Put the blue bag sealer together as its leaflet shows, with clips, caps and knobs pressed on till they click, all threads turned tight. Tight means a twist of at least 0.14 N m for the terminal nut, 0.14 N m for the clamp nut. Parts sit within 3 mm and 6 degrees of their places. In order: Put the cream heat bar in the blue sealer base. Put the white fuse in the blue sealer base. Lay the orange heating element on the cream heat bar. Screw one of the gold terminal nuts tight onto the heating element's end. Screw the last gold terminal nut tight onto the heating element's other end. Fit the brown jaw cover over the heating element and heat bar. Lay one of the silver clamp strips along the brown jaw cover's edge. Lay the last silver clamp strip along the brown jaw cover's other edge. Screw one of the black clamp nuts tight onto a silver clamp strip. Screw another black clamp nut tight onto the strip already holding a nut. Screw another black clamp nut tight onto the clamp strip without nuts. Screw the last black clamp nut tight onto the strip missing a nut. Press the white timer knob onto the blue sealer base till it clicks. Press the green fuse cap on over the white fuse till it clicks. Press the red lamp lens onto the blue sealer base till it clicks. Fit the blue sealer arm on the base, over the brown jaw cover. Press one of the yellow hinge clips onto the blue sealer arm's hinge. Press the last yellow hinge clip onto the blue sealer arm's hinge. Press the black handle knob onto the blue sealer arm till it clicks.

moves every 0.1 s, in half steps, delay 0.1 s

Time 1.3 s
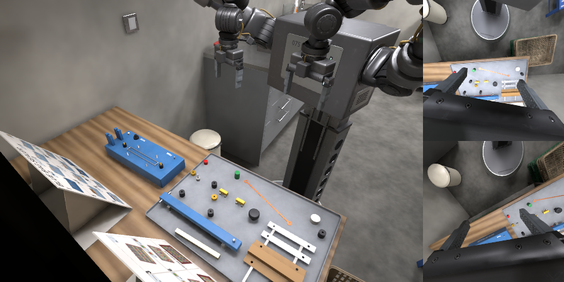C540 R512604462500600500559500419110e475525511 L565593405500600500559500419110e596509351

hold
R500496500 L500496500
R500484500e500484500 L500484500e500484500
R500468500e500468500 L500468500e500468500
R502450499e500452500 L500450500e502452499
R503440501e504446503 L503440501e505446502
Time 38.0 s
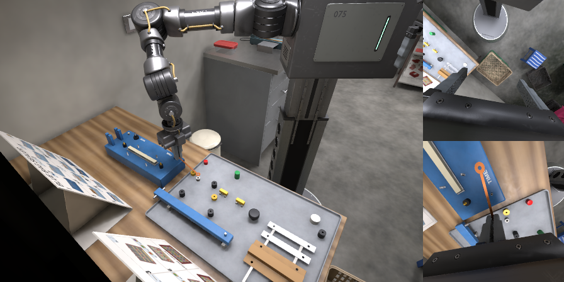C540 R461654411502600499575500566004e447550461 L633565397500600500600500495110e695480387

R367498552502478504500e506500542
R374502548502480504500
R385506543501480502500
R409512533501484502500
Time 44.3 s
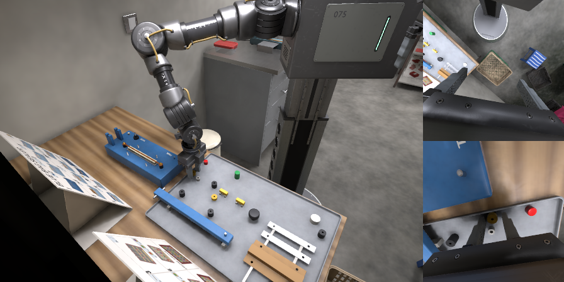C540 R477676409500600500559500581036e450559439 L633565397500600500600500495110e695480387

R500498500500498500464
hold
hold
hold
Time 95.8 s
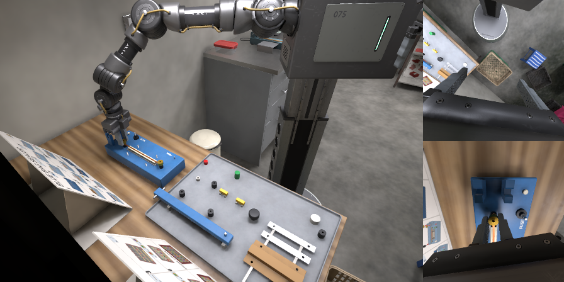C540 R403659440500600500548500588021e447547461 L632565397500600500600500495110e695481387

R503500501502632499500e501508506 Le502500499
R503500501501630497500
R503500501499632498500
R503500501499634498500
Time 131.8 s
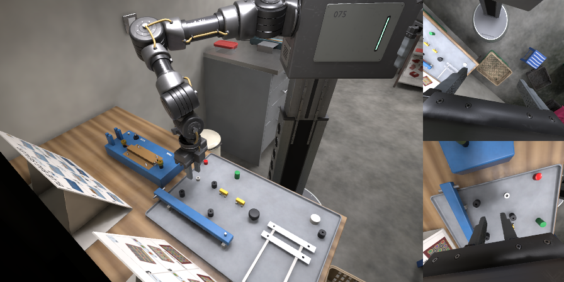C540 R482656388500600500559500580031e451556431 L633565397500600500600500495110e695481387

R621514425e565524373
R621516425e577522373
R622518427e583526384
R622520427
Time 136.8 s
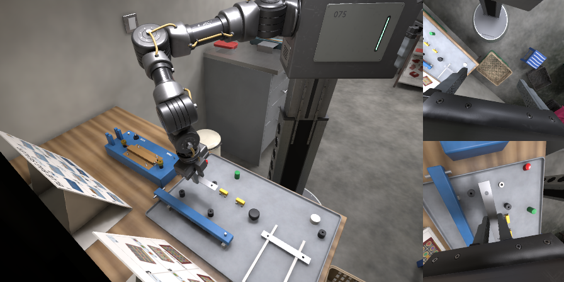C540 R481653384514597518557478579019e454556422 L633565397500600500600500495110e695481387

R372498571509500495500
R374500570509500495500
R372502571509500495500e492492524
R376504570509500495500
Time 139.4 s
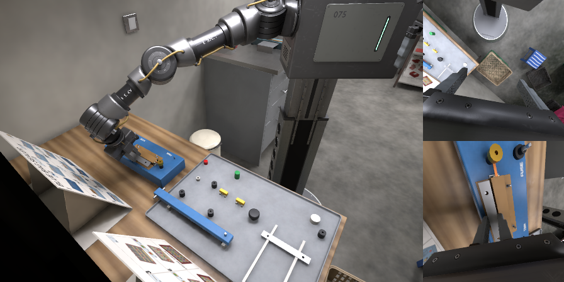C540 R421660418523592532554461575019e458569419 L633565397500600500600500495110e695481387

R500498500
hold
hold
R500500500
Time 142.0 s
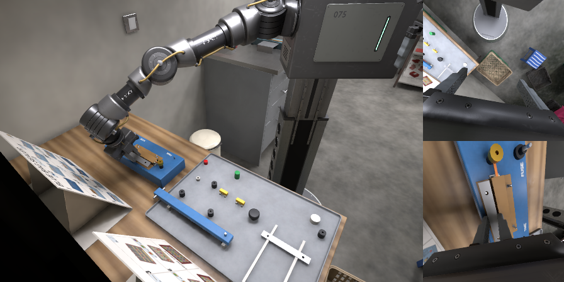C540 R421661418523592532554461575019e459570418 L633565397500600500600500495110e695481387

R500498500
hold
hold
hold
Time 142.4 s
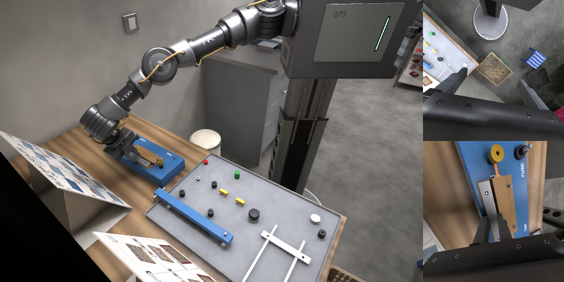C540 R421661418523592532554461575019e459570418 L632565397500600500600500495110e695481387

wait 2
R502496499
R502492499
hold
R501496502
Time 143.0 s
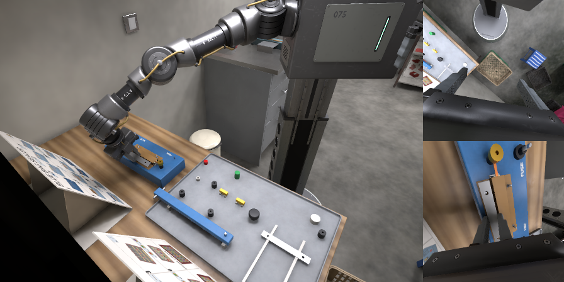C540 R421660418523592532554461575019e458569419 L632565397500600500600500495110e695481387

hold
hold
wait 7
R500500500
R498502501
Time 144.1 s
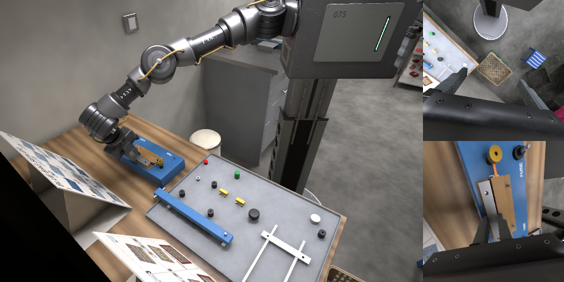C540 R421660418523592532554461575019e458569419 L632565397500600500600500495110e695481387

R500506500
R500508500
R502508499
R500506500
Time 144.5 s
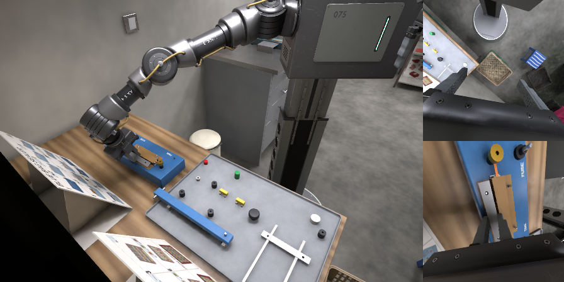C540 R421661418523592532554461575019e459570418 L633565397500600500600500495110e695481387

hold
hold
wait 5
R501498502
hold
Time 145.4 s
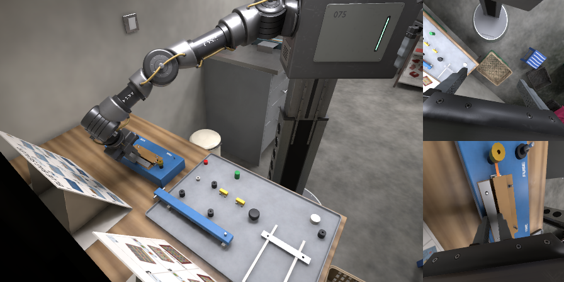C540 R421662418523592532554461575019e459571418 L632565397500600500600500495110e695481387

hold
hold
R500500500500500500510
R500500500500500500508
hold
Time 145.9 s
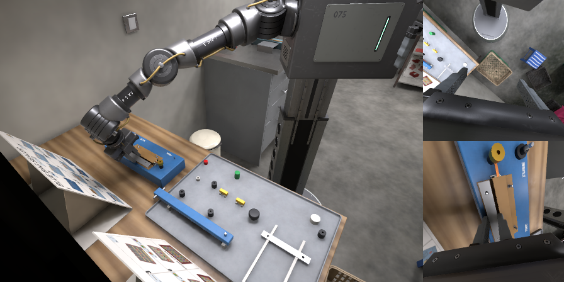C540 R421662418523592532554461575025e459571418 L633565397500600500600500495110e695481387

hold
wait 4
R498488496
R501478493498500501507
R521472480e476448528
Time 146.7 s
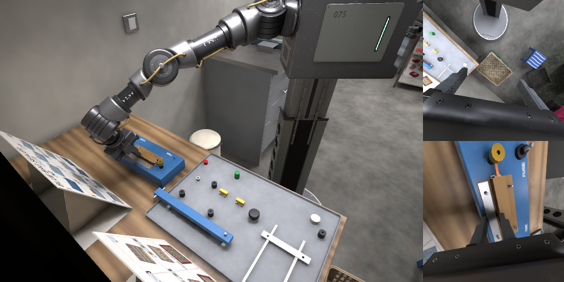C540 R421661418523592532554461575027e459571418 L633565397500600500600500495110e695481387

R548472467496502502500e463428555
R583478447495500503500
R603482434492500506500
R618488422490500507500
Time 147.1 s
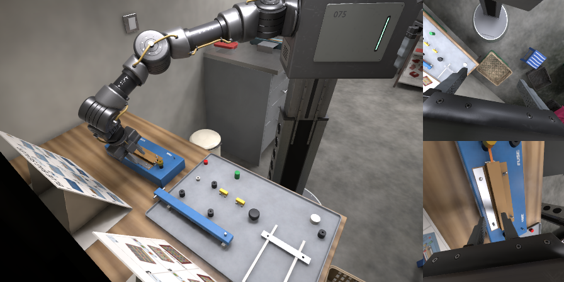C540 R428656413522593530555463575034e454560426 L632565397500600500600500495110e695481387

R623492420489500505500
R624498422491500505500
R625502423491502505500
R623504424491502505500
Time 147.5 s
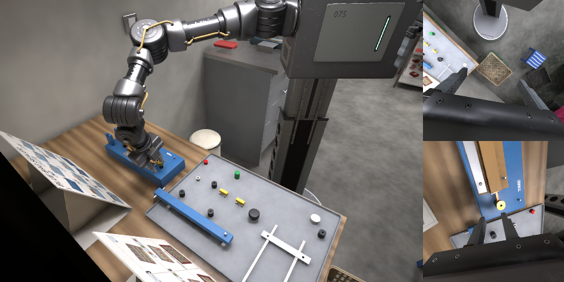C540 R450655398517596524556470577034e451556431 L633565397500600500600500495110e695481387

R621504425491502505500e518506446
R622506422491500505500
R622506422491500505500
R622508422491500505500
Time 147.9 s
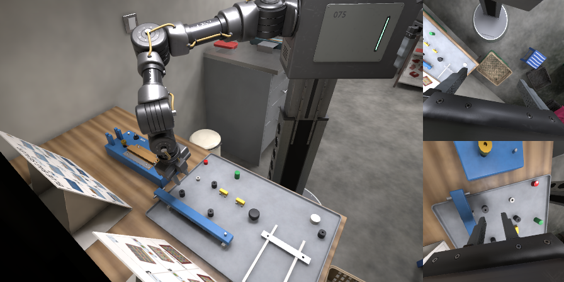C540 R472656384513597519558477578034e455557422 L632565397500600500600500495110e695481387

R622508422491500505500
R620510423491500505500
R621512425492500506500e563518412
R619514426492500506500e573520409
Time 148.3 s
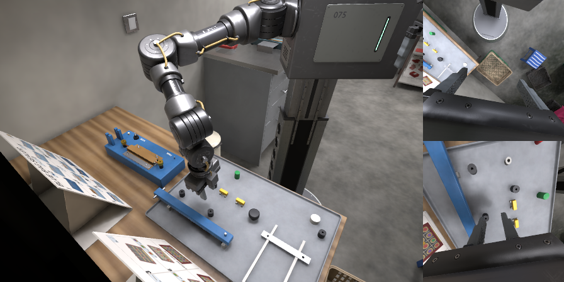C540 R495657369510599513558484579034e463561407 L633565397500600500600500495110e695481387

R620514423492500506500e582518409
R619516424491502505500e588520413
R619518424489500505500
R619522424490500507500
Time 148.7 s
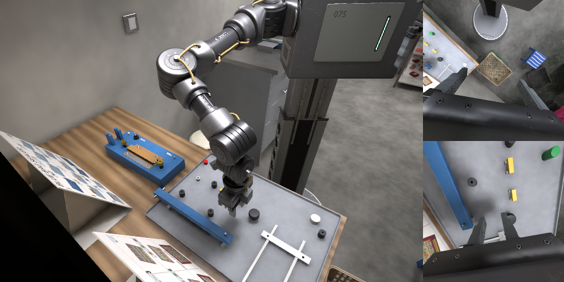C540 R517660355506599508559490580034e477565390 L633565397500600500600500495110e695481387

R617526425492500506500
R611530431492500506500
R594534439491500505500
R570538456493500504500
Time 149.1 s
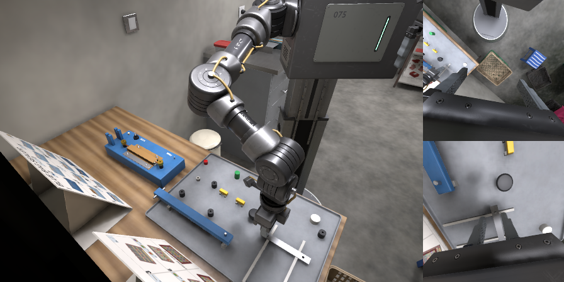C540 R539665341502600503560496580034e498569376 L633565397500600500600500495110e695481387

R544536471
R521524487
hold
R500502500498500501500
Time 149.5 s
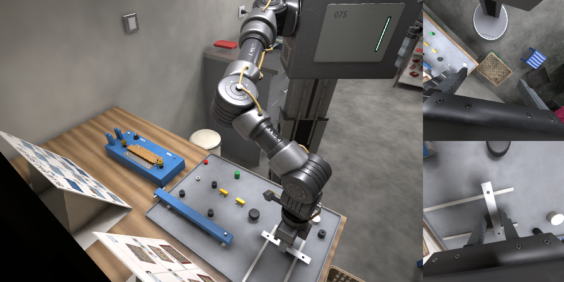C540 R549671334500600501560499580034e510574372 L633565397500600500600500495110e695481387

hold
hold
R500508500
R500516500
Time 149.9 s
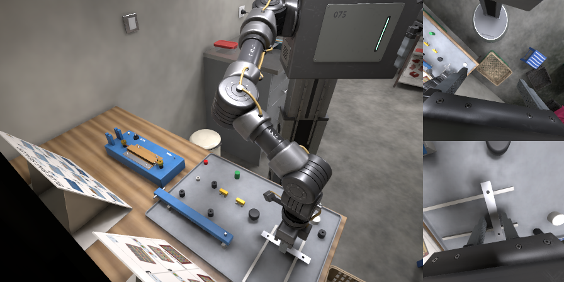C540 R549671334500600500560500580034e511574372 L633565397500600500600500495110e695481387

R501522502
R503518501
R500512500
hold
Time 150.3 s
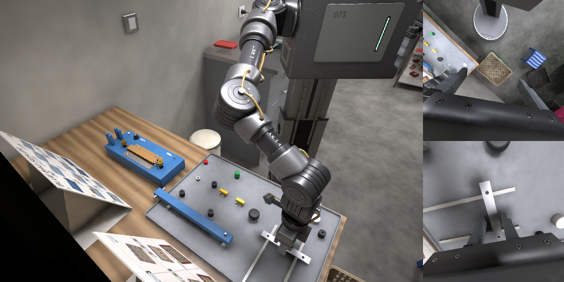C540 R549675334500600500560500580034e512576372 L633565397500600500600500495110e695481387

hold
R501500502500500500466
hold
hold
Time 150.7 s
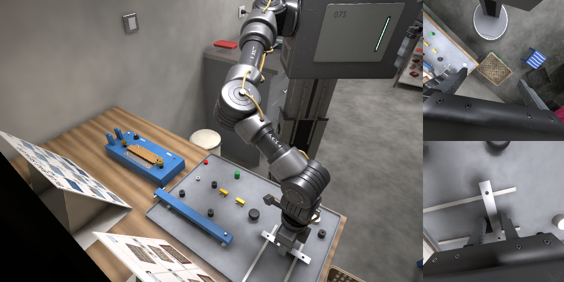C540 R549675334500600500560500580031e512577372 L633565397500600500600500495110e695481387

hold
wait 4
R500494500
R496486502
R482470514498500501500
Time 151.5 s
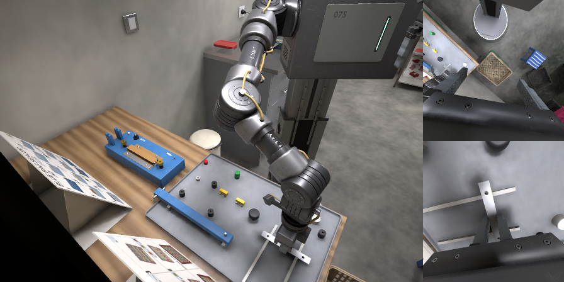C540 R549675334500600500560500580019e512577372 L633565397500600500600500495110e695481387

R463456530496500502500e440470515
R434448551495500503500e406464532
R410450570496500504500e390458544
R394458583494500505500
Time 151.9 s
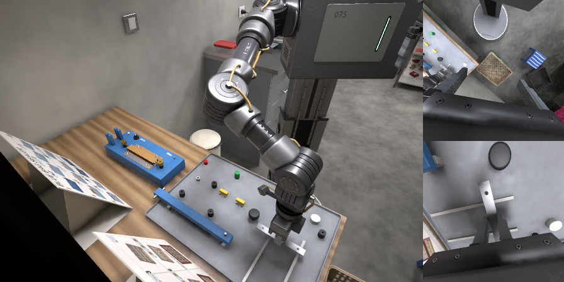C540 R543668339499600498560503580019e502572375 L633565396500600500600500495110e695481387

R390464587492500506500
R390470589492500506500
R390472587492500506500
R390474587494498505500
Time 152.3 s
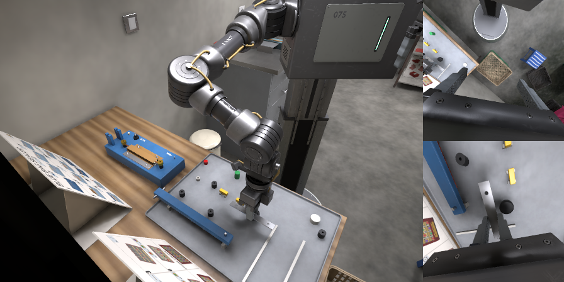C540 R523661355495600492560509580019e480566388 L632565397500600500600500495110e695481387

R386476589492498506500
R389480590492500506500
R389482590492500506500
R389482590492500506500e431466638
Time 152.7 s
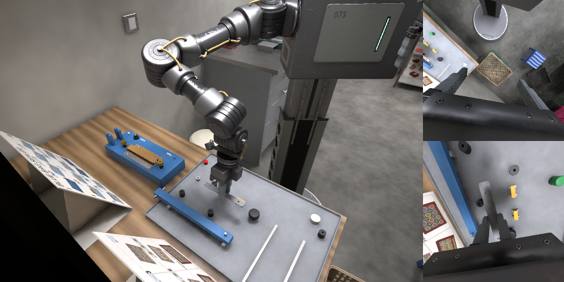C540 R502657371491599487558516580019e462562409 L633565397500600500600500495110e695481387

R386484589492500506500
R390484587492500506500
R386488589492500506500
R390488587490500507500
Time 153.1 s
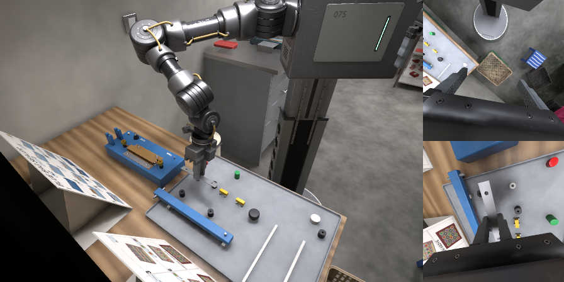C540 R481654388487598482558522579019e450556437 L633565397500600500600500495110e695481387

R386490589490500507500
R386492589490500507500
R385494592490500507500e512458639
R387498591490500507500e519464622
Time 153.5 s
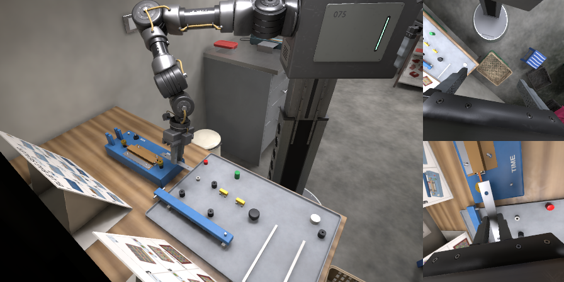C540 R460652405483596476556529577019e448548465 L632565397500600500600500495110e695481387

R388502588490500507500e523470603
R396508582492500506500e521478577
R407516574494500505500e517490556
R431524553494500505500e509496527
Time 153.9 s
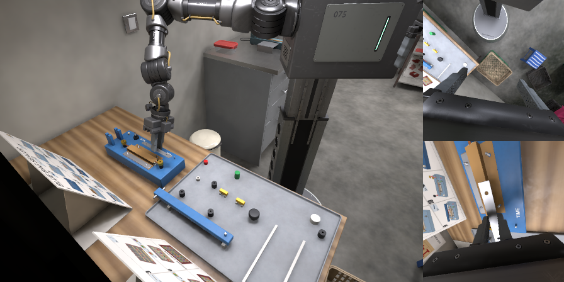C540 R440652421479593471555536575019e452542485 L633565397500600500600500495110e695481387

R454530537e502508508
R478528518e497512495
R490520507e496512493
R500514500e496504488
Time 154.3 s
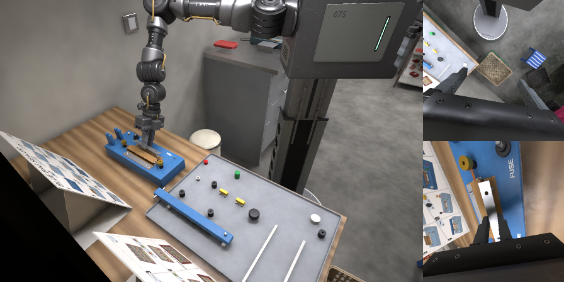C540 R429657429477592468554539574019e453543489 L632565397500600500600500495110e695481387

hold
hold
hold
hold
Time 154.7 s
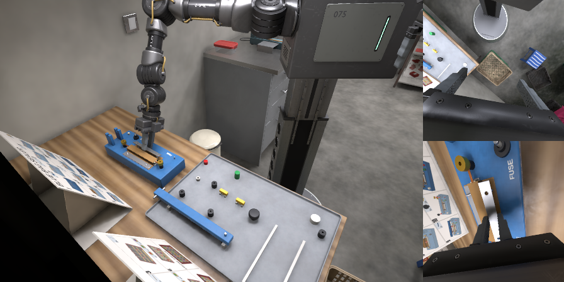C540 R429659429477592469554539574019e452543487 L633565397500600500600500495110e695481387

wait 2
R501500502
R499502503
R499504503
R498506501
R500508500
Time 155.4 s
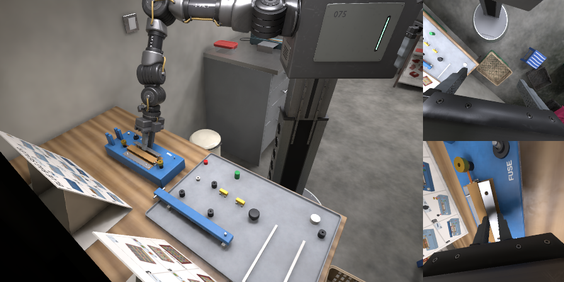C540 R429660430477592469554539575019e452543487 L633565397500600500600500495110e695481387

R500508500
R501506502
hold
hold
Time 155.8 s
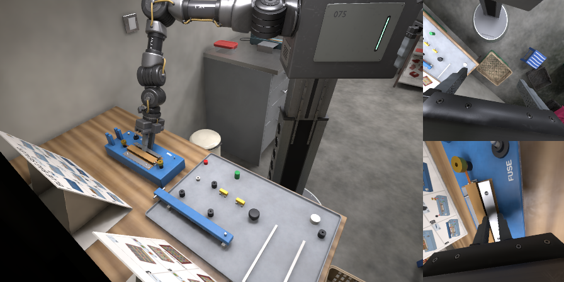C540 R429661430477592469554539575019e452544486 L632565397500600500600500495110e695481387

R500500500499500498510
R500500500499500498508
hold
R501500502500500500500
hold
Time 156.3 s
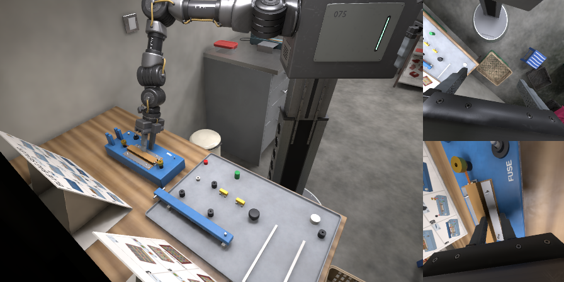C540 R429661430477592468554539575027e452544486 L633565397500600500600500495110e695481387

hold
R502500499
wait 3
R502488504
R507478505500498500508
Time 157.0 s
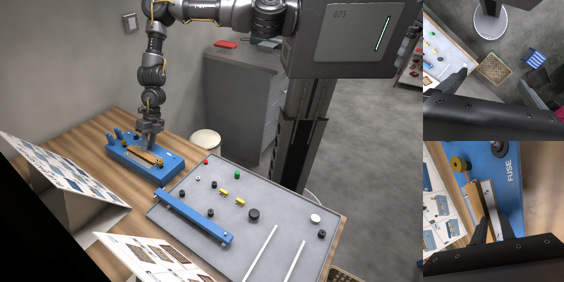C540 R429661430477592468554539575027e452544486 L633565397500600500600500495110e695481387

R523468497504486498500
R542466481507472496500
R568472457511450495500
R587480438517432494500
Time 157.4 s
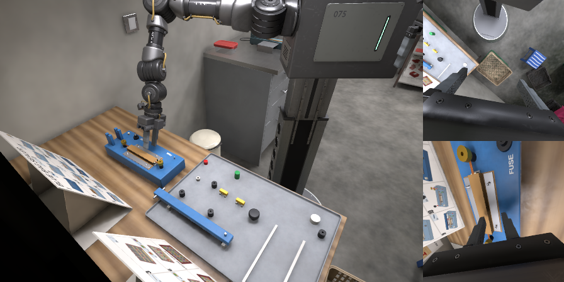C540 R434656428482593468546536581035e453541488 L633565397500600500600500495110e695481387

R597492422521418494500
R597500413525410496500
R591510405525406501500
R583516402524408503500
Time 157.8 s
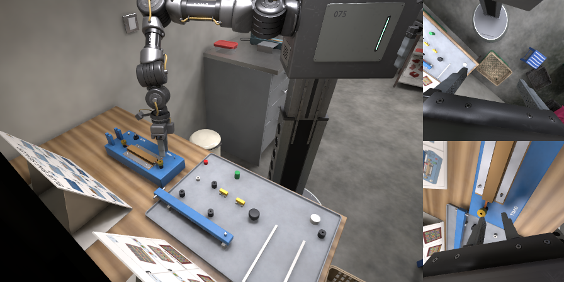C540 R452654414500597477498523597035e449542477 L633565397500600500600500495110e695481387

R571524397523410506500
R560530393522414509500
R544538401517424512500
R533544414513436512500e525546368
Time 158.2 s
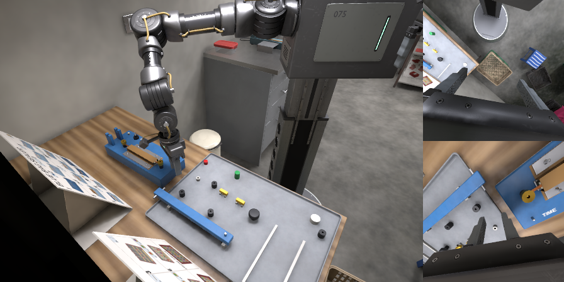C540 R464659395505600493444508582035e448553451 L633565397500600500600500495110e695481387

R519548441509456509500
R511542463505472506500
R504528487502488504500
hold
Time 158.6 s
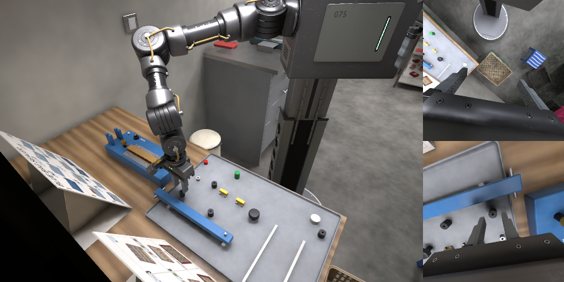C540 R468667384501600500423501564035e452560431 L633565396500600500600500495110e695481387

hold
hold
R500500500
R500504500
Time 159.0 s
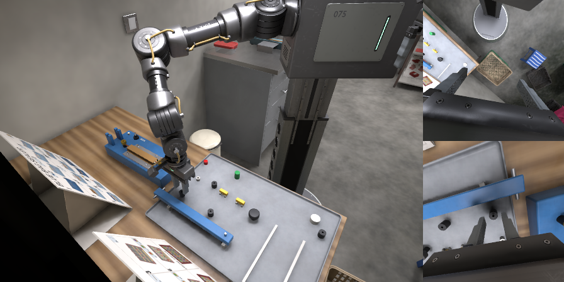C540 R468668384500600500423500563035e452561430 L633565397500600500600500495110e695481387

R500510500
R501520502
R501530502
R499528503
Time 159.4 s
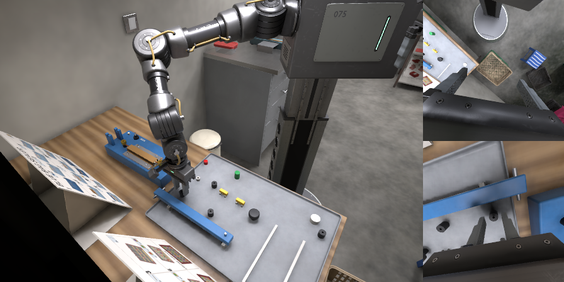C540 R468671384500600500423500564035e453562430 L633565397500600500600500495110e695481387

R500516500
hold
hold
R500500500500500500465
hold
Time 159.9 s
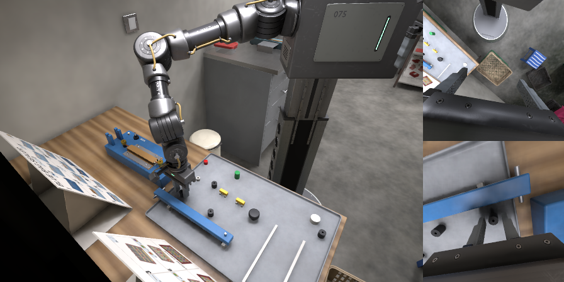C540 R468674384500600500423500564035e453564429 L633565397500600500600500495110e695481387

R500500500
hold
hold
hold
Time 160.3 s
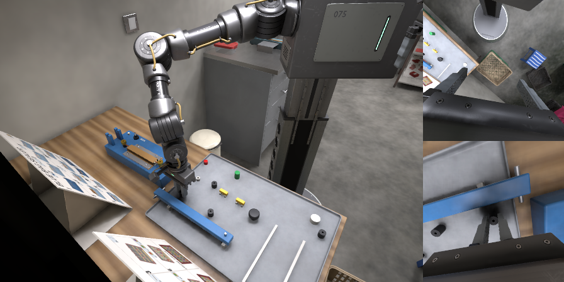C540 R468674384500600500423500564020e453564429 L633565397500600500600500495110e695481387

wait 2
R500496500
R500488504500498500500
R497470517500486500500
R493452535500470500500
R482436563500446500500
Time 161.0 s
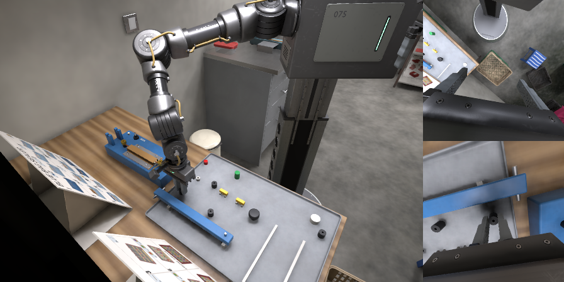C540 R468670386500600500420500559020e453563430 L633565396500600500600500495110e695481387

R473428588500424500500
R457428605500404500500
R442432608500394500500
R426444602500388500500
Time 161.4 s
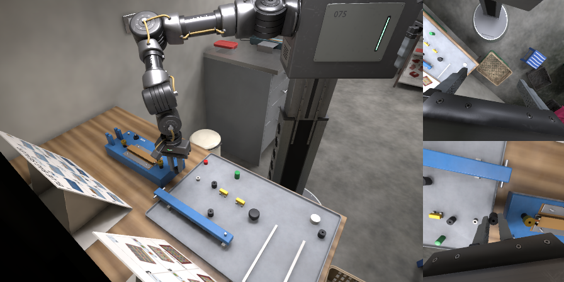C540 R462657402500600500401500513020e448554447 L633565397500600500600500495110e695481387

R417456589500390500500
R418476573501402502500e501476578
R424492554501418502500e505488549
R442516536501442502500
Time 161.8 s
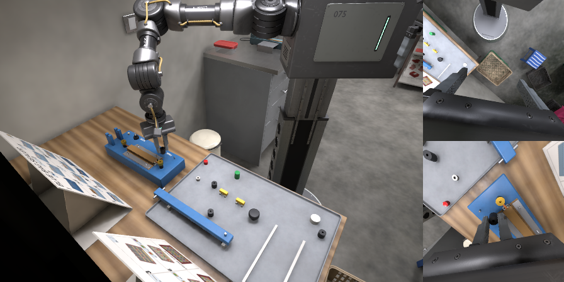C540 R447650418500600500414500449020e448546467 L633565397500600500600500495110e695481387

R462530522500462500500
R482532509500482500500
R493524504
R500512500
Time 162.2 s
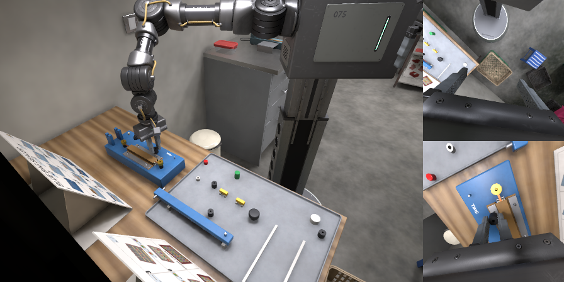C540 R440655422500600500428500431020e448546469 L632565397500600500600500495110e695481387

R500506500
hold
hold
hold
hold
